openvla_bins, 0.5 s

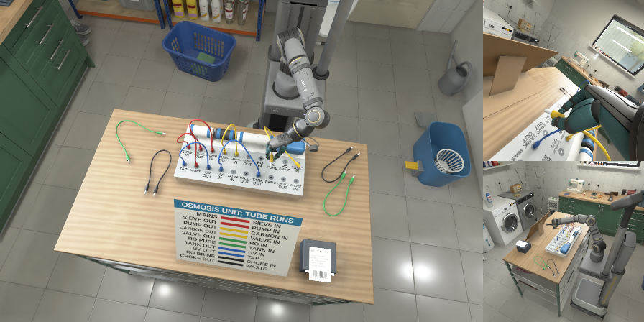R 111 -12 1075, -18 64 75, -98 -4 -20, 2, tips 14 30 105, 13 52 105, 6 38 53. Base. Camera 1191, 2 -45 -89

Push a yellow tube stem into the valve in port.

68 133 167 232 113 118 0 128 129 127 129 128 127 128 128 128 128 128 128
